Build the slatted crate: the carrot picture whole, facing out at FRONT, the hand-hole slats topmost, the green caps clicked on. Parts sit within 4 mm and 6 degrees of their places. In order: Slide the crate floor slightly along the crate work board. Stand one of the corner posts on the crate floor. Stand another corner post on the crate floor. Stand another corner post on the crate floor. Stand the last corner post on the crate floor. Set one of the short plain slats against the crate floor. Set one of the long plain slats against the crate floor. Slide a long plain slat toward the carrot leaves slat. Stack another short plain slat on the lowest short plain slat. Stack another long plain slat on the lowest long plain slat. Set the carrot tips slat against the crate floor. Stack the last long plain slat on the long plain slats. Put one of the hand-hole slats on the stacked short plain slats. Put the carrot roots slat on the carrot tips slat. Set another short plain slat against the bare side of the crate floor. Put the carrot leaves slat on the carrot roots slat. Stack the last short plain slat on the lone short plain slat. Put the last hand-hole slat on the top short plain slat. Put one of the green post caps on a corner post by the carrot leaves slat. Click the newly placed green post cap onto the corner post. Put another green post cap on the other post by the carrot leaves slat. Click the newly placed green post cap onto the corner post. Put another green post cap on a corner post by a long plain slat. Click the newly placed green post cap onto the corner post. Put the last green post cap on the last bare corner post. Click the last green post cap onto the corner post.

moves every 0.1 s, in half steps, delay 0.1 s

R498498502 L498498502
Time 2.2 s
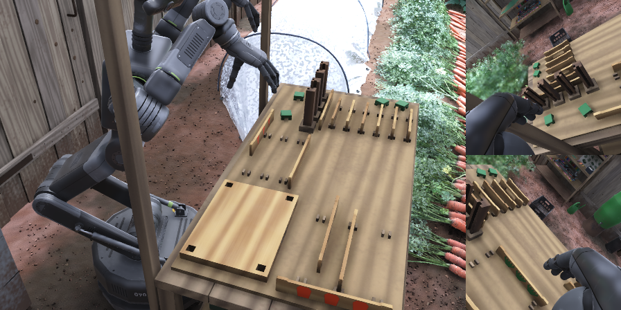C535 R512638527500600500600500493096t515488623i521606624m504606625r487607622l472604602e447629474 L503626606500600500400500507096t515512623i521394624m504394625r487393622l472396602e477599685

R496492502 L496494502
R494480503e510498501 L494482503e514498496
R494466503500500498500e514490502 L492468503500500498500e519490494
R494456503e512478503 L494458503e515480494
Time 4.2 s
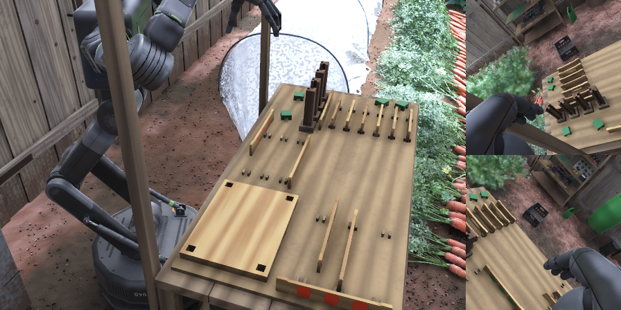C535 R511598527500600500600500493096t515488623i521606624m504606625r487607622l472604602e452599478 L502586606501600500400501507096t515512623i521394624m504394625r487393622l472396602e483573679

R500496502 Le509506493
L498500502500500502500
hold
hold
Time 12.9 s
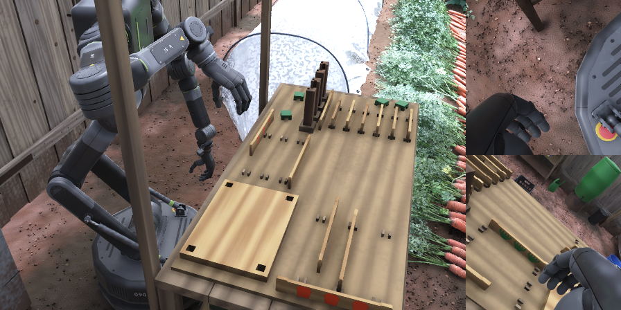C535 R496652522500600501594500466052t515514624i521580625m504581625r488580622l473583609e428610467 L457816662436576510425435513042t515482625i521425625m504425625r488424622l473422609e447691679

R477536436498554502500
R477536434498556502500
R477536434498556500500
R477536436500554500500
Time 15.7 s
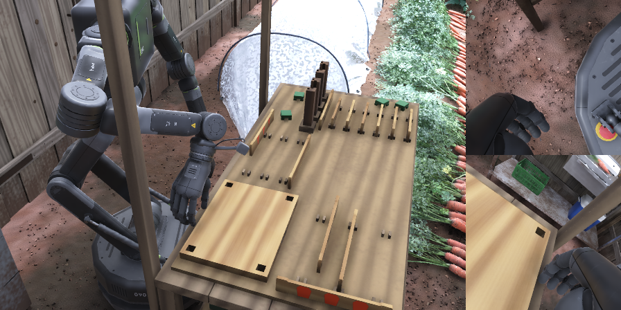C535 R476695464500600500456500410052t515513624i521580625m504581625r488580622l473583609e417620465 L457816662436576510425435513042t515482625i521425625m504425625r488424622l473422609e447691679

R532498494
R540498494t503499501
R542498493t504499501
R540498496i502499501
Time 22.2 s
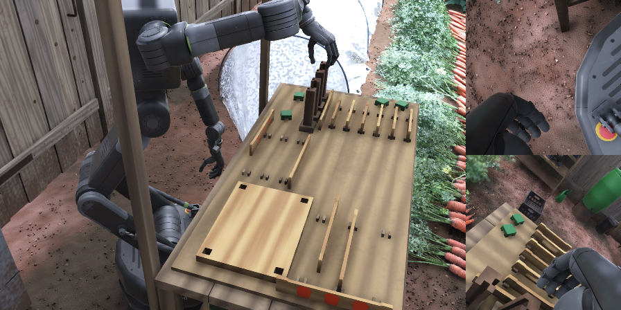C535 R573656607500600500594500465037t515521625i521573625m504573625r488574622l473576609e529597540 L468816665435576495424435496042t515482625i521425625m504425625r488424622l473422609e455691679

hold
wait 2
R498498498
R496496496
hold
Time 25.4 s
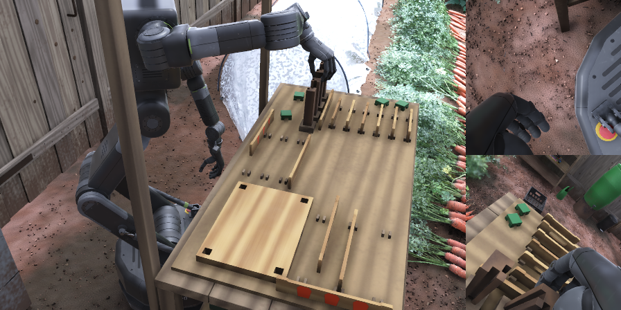C535 R574668606500600500593500465021t515529624i521565626m504566625r488559622l472562609e530604540 L468816665435576495424435495042t515482625i521425625m504425625r488424622l473422609e455691679

R500436498
R500418498e489454495
R498404498
R498400498
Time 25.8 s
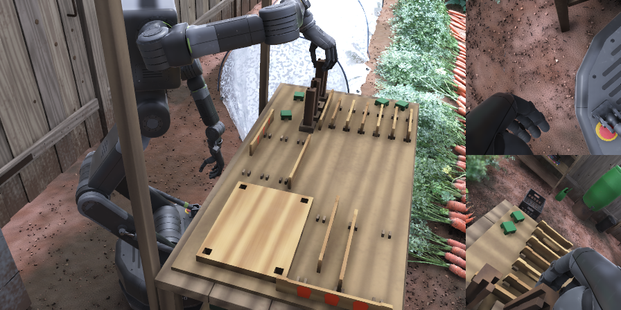C535 R574656606500600500593500465021t515529624i521565626m504566625r488559622l472562609e529598539 L468816665435576495424435495042t515482625i521425625m504425625r488424622l473422609e455691679

R498402496
R495406491
R485420472e483458476
R472442449e483466452
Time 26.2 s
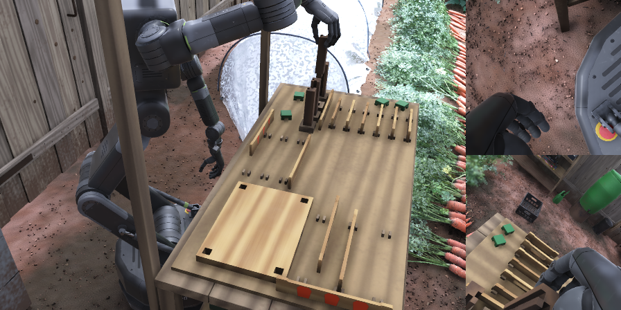C535 R573635605500600500594500465021t515529624i521565626m504566625r488559622l472562609e526589538 L468816665435576495424435496042t515482625i521425625m504425625r488424622l473422609e455691679

R461468422e481480422
R451486401
R444494392
R441498386
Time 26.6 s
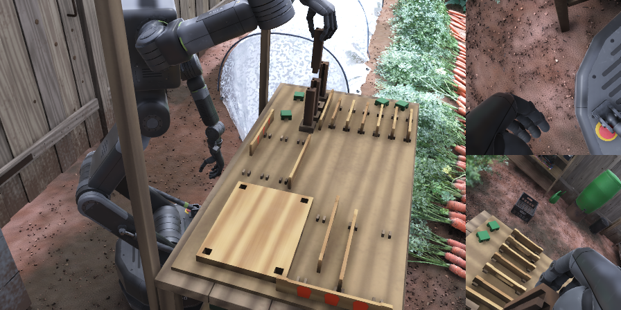C535 R566627590500600500594500465021t515529624i521565626m504566625r488559622l472562609e521584523 L468816665435576495424435496042t515482625i521425625m504425625r488424622l473422609e455691679

R441498388
R441498386e441514390
R441498388e432516393
R441498390
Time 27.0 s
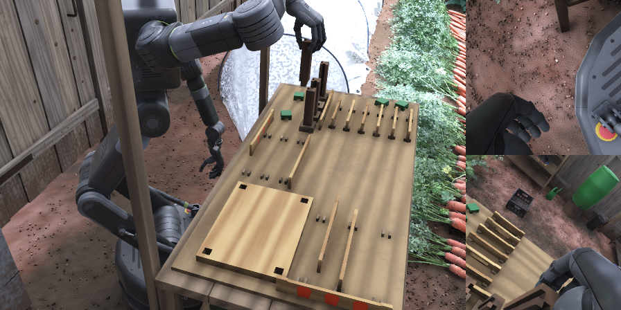C535 R553627566500600500593500465021t515529624i521565626m504566625r488559622l472562609e511587498 L468816665435576495424435495042t515482625i521425625m504425625r488424622l473422609e455691679

R441498390
R441498390
R441498390
R443498388498502502500
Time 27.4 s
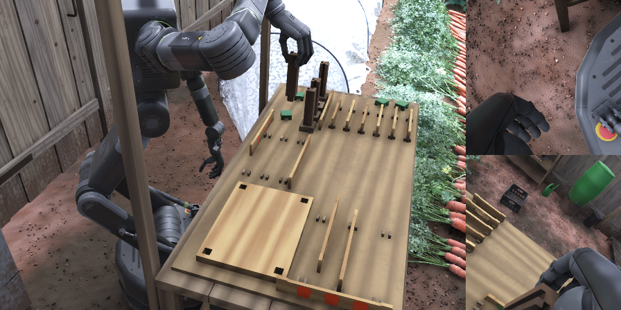C535 R540627542500600500594500465021t515529624i521565626m504566625r488559622l472562609e494595477 L468816665435576495424435495042t515482625i521425625m504425625r488424622l473422609e455691679

R443498390498510500500
R446498399498516500500
R465498436498514502500
R487498471498510502500
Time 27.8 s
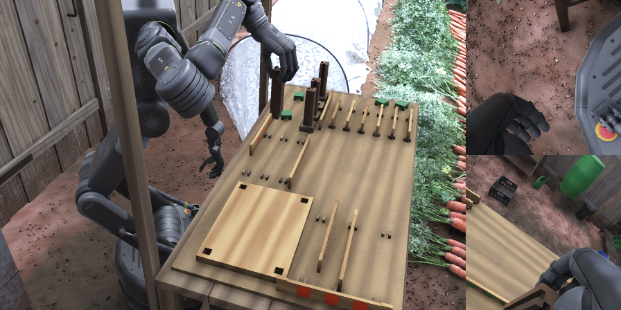C535 R527627517500600500591500459021t515529624i521565626m504566625r488559622l472562609e472609463 L468816665435576495424435495042t515482625i521425625m504425625r488424622l473422609e455691679

R499496492498506500500
R499498492500506500500
R495498491500506500500
R495498489500506500500
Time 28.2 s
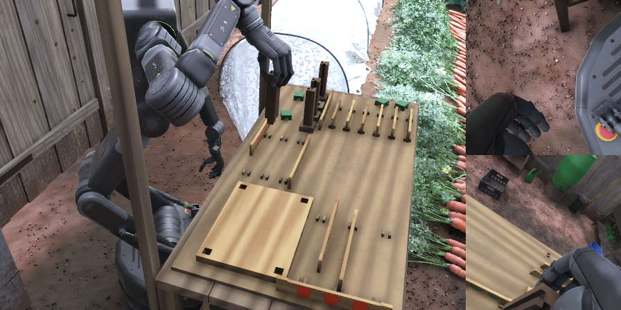C535 R525627513500600500589500454021t515529624i521565626m504566625r488559622l472562609e468612462 L468816665435576495424435495042t515482625i521425625m504425625r488424622l473422609e455691679

R495498491500506500500
R495498491500506500500
R495498491498506500500
R495498491498506500500
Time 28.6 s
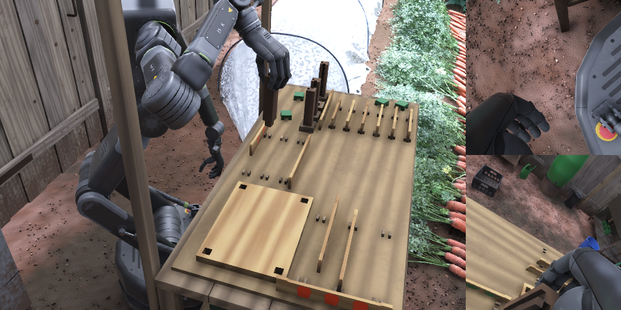C535 R523627510500600500586500450021t515529624i521565626m504566625r488559622l472562609e466613462 L468816665435576495424435495042t515482625i521425625m504425625r488424622l473422609e455691679

R495498492500506500500
R495498492500506502500
R495500491500506502500
R497498490500506500500e490506499
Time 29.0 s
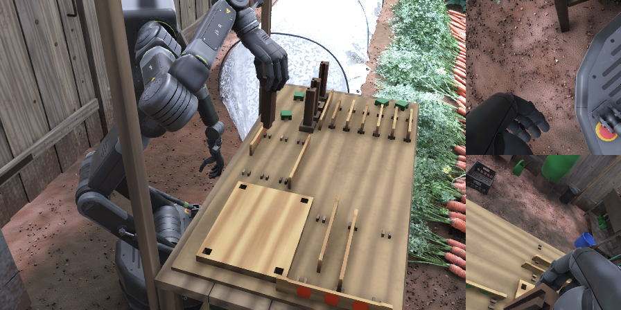C535 R522627507500600500584500446021t515529624i521565626m504566625r488559622l472562609e465614461 L468816665435576495424435495042t515482625i521425625m504425625r488424622l473422609e455691679

R495498491500506500500e490504499
R495498491500506500500e490502499
R495498491498506500500e477490496 Le501500506
R492496483498510500500e469486495
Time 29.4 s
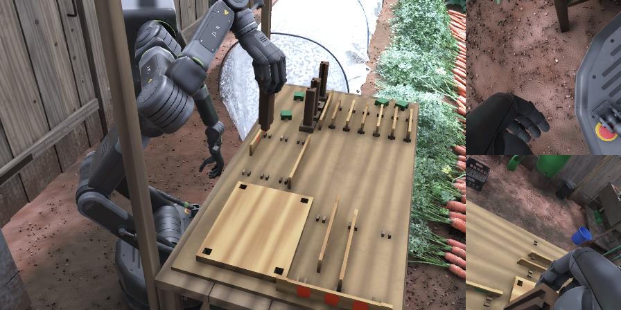C535 R520627504500600500581500442021t515529624i521565626m504566625r488559622l472562609e463615461 L468816665435576495424435495042t515482625i521425625m504425625r488424622l473422609e455691678

R472494447498528500500t501511497i499491497e429478494
R451492405498550500500e379458495
R434492377498564500500e342434508
R432490375498564500500e340416526
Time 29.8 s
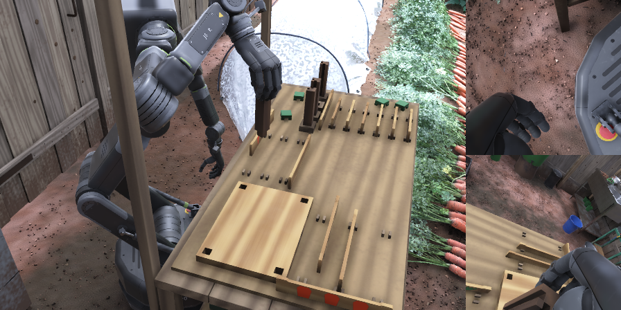C535 R516628495499600501570501429021t515529624i520565625m504565625r488559622l472562609e450613460 L468816665435576495424435495042t515482625i521425625m504425625r488424622l473422609e455691679

R439494388498558498500e366410545
R446496393498558500500e396406556
R448496395498558500500e431436546
R446498391498558500500
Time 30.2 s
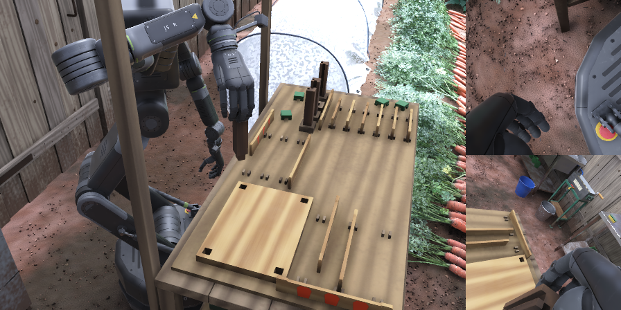C535 R501626469500600500531500405021t515529624i520565625m504565625r488559622l472562609e421593468 L468816665436576495424435495042t515482625i521425625m504425625r488424622l473422609e455691679

R446500391498556500500
R446500393498554500500
R454506409498548500500
R462516430500540502500
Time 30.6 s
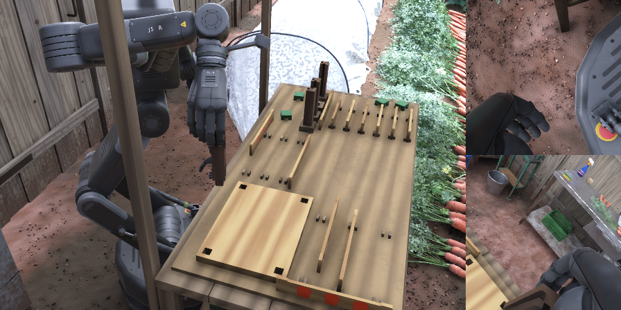C535 R489626444500600500489500401021t515529624i520565625m504565625r488559622l472562609e414588474 L468816665435576495424435495042t515482625i521425625m504425625r488424622l473422609e455691679

R474538451500528502500
R487564469498518500500
R494584487498508500500
R500594498
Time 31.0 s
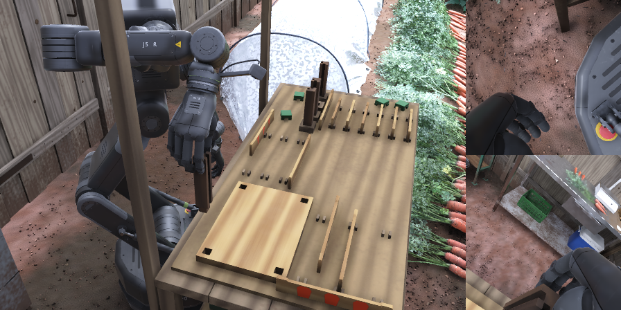C535 R483635432500600500467500406021t515529624i520565625m504565625r488559622l472562609e414589473 L468816665435576495424435495042t515482625i521425625m504425625r488424622l473422609e455691679

R502594504
R503584506
R502560504
R502540504
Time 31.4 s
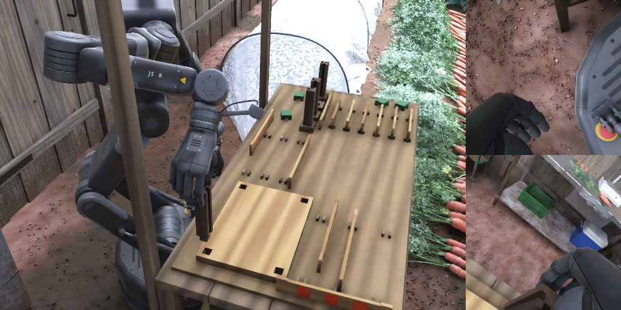C535 R482655431499600500466499406021t515529624i520565625m504565625r488559622l472562609e415593471 L468816665435576495424435495042t515482625i521425625m504425625r488424622l473422609e455691679

R502516504
hold
hold
hold
Rt500512497
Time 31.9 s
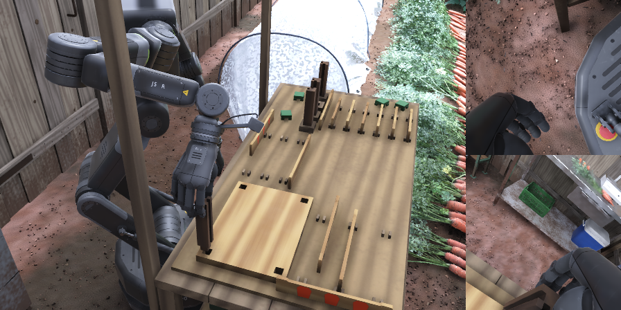C535 R482661432499600500466499406021t515529624i520565625m504565625r488559622l472562609e416594470 L468816665435576495424435495042t515482625i521425625m504425625r488424622l473422609e455691679

R504498504
R505498506
hold
hold
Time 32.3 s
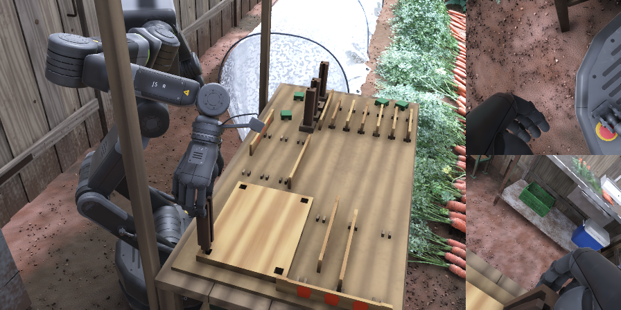C535 R483661432499600500466499406021t515529624i520565625m504565625r488559622l472562609e416594470 L468816665435576495424435495042t515482625i521425625m504425625r488424622l473422609e455691679

R502502502502502500500
R502506500
R504510500502502500500
R502510502
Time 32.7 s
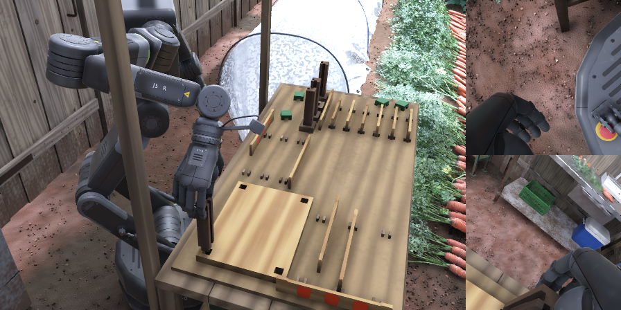C535 R483662432499600501465500406021t515529624i520565625m504565625r488559622l472562609e417594470 L468816665435576495424435495042t515482625i521425625m504425625r488424622l473422609e455691679

R502510502
R502508502
hold
hold
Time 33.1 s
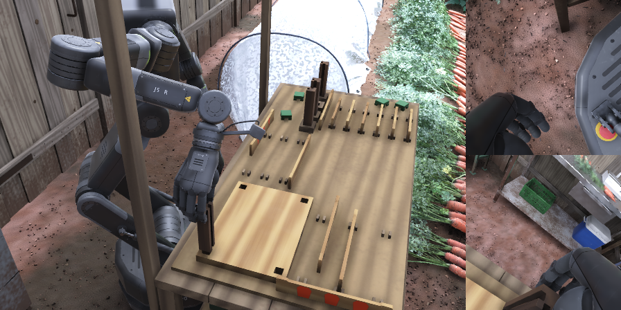C535 R483665432500600501465501406021t515529624i520565625m504565625r488559622l472562609e417595470 L468816665435576495424435495042t515482625i521425625m504425625r488424622l473422609e455691679

R502498504
hold
hold
R500504502
R500512502
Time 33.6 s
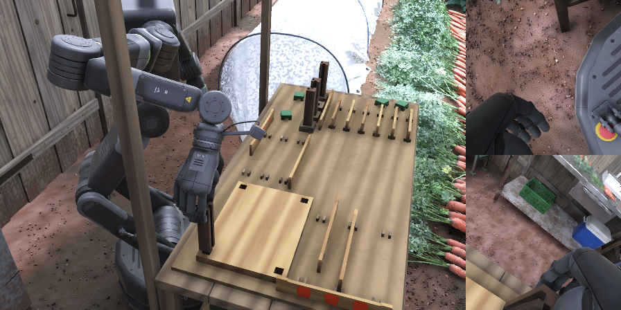C535 R483665432500600501465501406021t515529624i520565625m504565625r488559622l472562609e418595469 L468816665435576495424435495042t515482625i521425625m504425625r488424622l473422609e455691679

R502514502
R502512502t501509498i500494498m501497499e500508498
R502506502t500503500i500498500m500499500e496510498
Rt500499500i500501500m500501500r500501500l500501500e498502500
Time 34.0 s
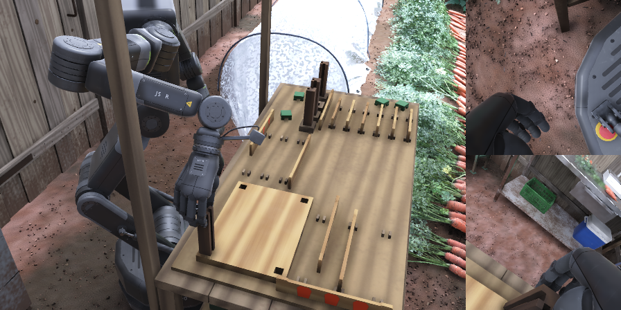C535 R483668432500600501465501406022t515528624i520565625m504565625r488559622l472562609e418596469 L468816665435576495424435495042t515482625i521425625m504425625r488424622l473422609e455691679

Rt500499500i500501500r500502500l500502500
Rt500498500i500502500m500502500r500503500l500503500
Rt500498500i500502500m500503500r500503500l500503500
Rt500494500i500506500m500506500r500507500l500507500
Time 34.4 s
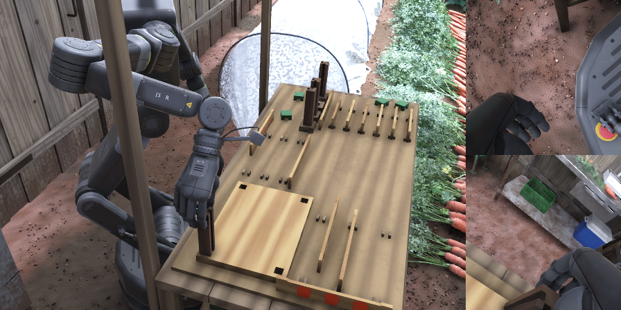C535 R483668432500600501465501406025t515526625i520567625m504567625r488561622l472564609e418596469 L468816665435576495424435495042t515482625i521425625m504425625r488424622l473422609e455691679

R500498504t500495500i500505500m500504500r500511500l500510500
Rt500497500r500509500
hold
hold
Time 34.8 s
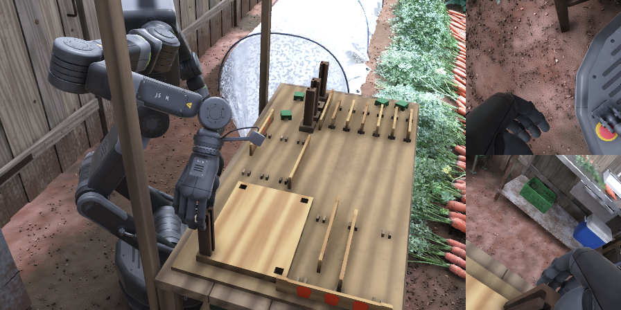C535 R483668432500600501465501406035t514521625i520572625m504572625r488571622l472573609e418596469 L468816665435576495424435495042t515482625i521425625m504425625r488424622l473422609e455691679

hold
Rt501500500
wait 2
R502480502
R502462502
R502442504
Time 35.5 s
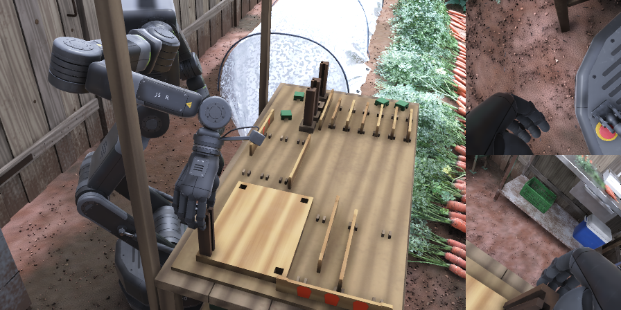C535 R483667432500600501465501406036t515521625i520572626m504572625r488573622l472575609e418596469 L468816665435576495424435495042t515482625i521425625m504425625r488424622l473422609e455691679

R503434506t500499500i501501500m500501500r500501500l500501500
R510444519500498500500
R520464534500496500500m500501500
R535484559500492500500
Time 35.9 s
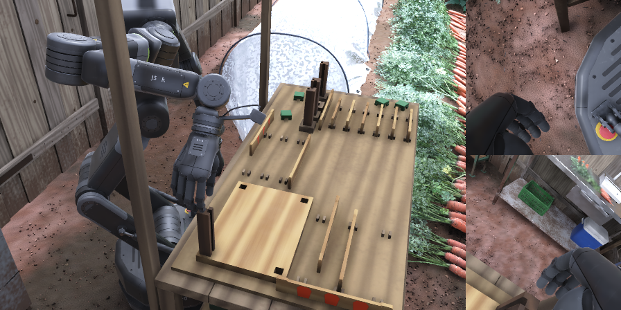C535 R483655433500600501465501406037t515521625i521573626m504572626r488573622l472575609e416593471 L468816665435576495424435495042t515482625i521425625m504425625r488424622l473422609e455691679

R547496579500490500500e526510485
R555500596500488500500e540516477
R560500606500486500500e556506478
R561500610500486500500e575478486
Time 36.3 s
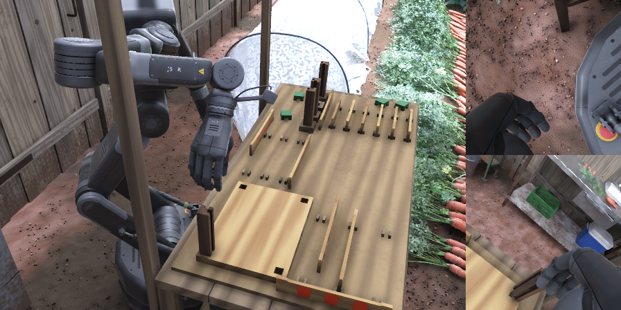C535 R493653449500600501472501404037t515521625i521573626m504573626r488574622l472575609e422595468 L468816665435576495424435495042t515482625i521425625m504425625r488424622l473422609e455691679

R563502612500486500500e590464492
R563502612500486500500e600472493
R558502608502486500500e604490496
R545502581502490500500e582502497
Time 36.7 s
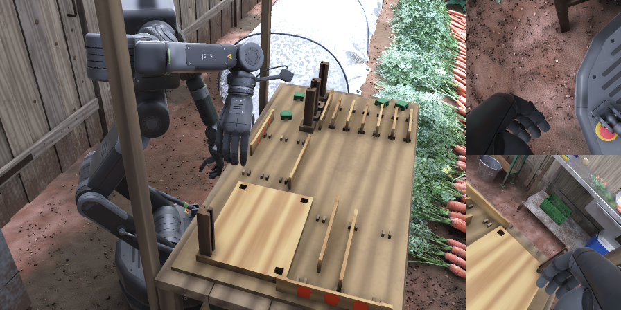C535 R506654472500600500482500402037t515520625i521573626m504573626r488574622l472575609e441590465 L468816665435576495424435495042t515482625i521425625m504425625r488424622l473422609e455691679

R530502555502492500500e558518496
R523500542502492500500
R523500540500492500500
R524500538500494500500e550552494
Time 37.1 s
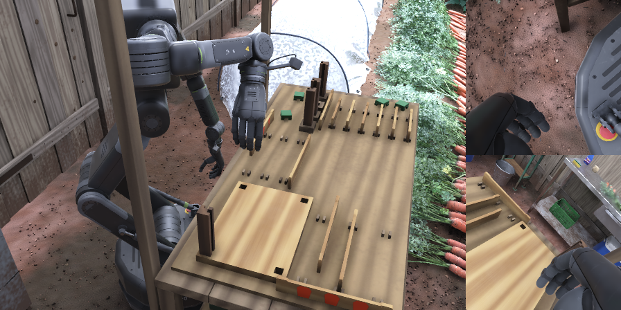C535 R513654486500600500489500401038t515520625i521573626m504573626r488574622l472575609e456594463 L468816665435576495424435495042t515482625i521425625m504425625r488424622l473422609e455691678

R525500540500494500500e547522503
R523498542500492500500e540478512
R523498544500488500500e537442524
R525498545500488500500e538424532
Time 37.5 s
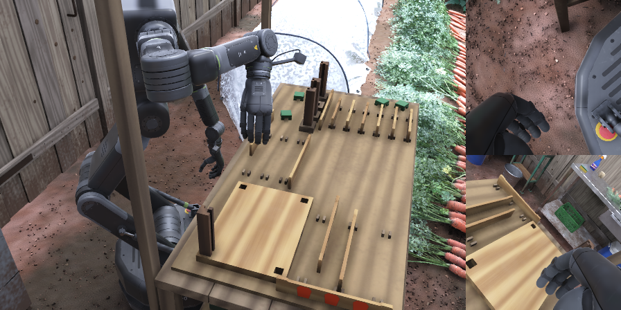C535 R518655494500600500494500400038t515520625i521573626m504573626r488574622l472575609e466598464 L468816665435576495424435495042t515482625i521425625m504425625r488424622l473422609e455691679

R525500545502488500500e539426540
R528500549502486500500
R540500572500474500500
R555500598500462500500
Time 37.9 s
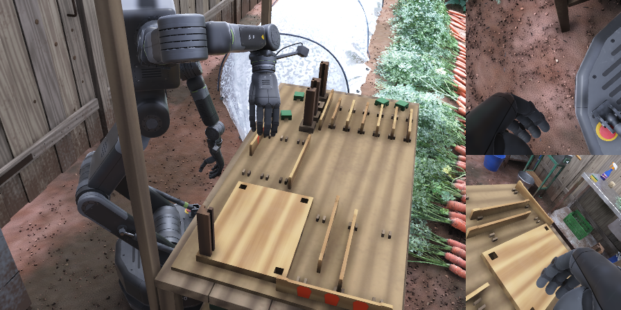C535 R523655504499600500504500400038t515520625i521573626m504573626r488574622l472575609e475582472 L468816665435576495424435495042t515482625i521425625m504425625r488424622l473422609e455691679

R561502612502452500500e579460576
R561502612502448500500e570478567
R561500610500444500500e568492565
R560498608502442498500e560508554
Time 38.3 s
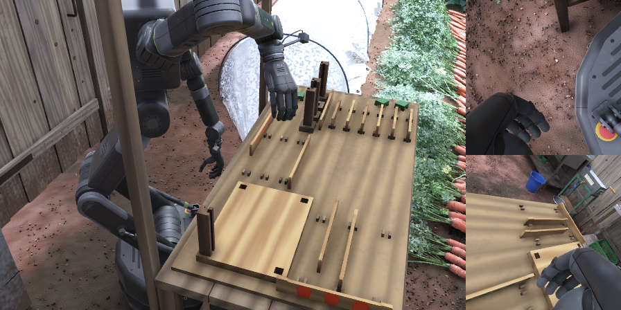C535 R536656526499600500537500407038t515520625i521573626m504573626r488574622l472575609e493573489 L468816665435576495424435495042t515482625i521425625m504425625r488424622l473422609e455691679

R560500608502442498500e559524544
R560500606502444498500e553522546
R560500604502446498500e544512551
R557498598500450498500e536506552
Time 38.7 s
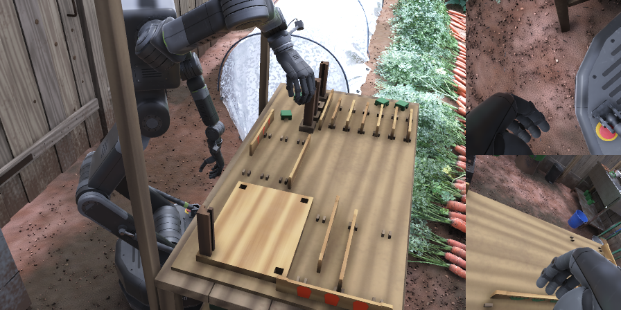C535 R549656550499600500572500430038t515520625i521573626m504573626r488574622l472575609e506575500 L468816665435576495424435495042t515482625i521425625m504425625r488424622l473422609e455691679

R548498583500456498500
R539496564502464498500e523514526
R529496543502476498500e519522510
R519498524500486498500e516526502 L500498498
